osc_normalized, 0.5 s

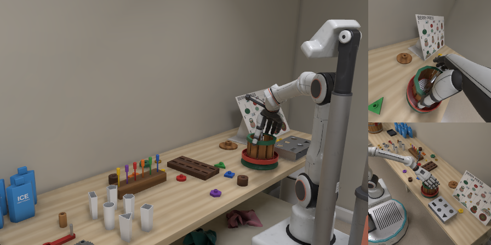R 541 -276 144, 24 11 -96, 42 -91 0, 136, tips 21 5 180, 34 183 158, 6 181 171, -22 180 160, -47 162 135. Base. Camera -536 1112 734, 73 -62 -29, -64 -77 2

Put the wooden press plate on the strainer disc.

[-0.004, 0.009, 0.425, 0.000, 0.000, 0.000, -1.00, 0.000, 0.000, 0.000, 0.000, 0.000, 0.000, 0.000, 0.000, 0.000, 0.000, 0.000, 0.000, 0.000, 0.000, 0.000, 0.000, 0.000, 0.000]
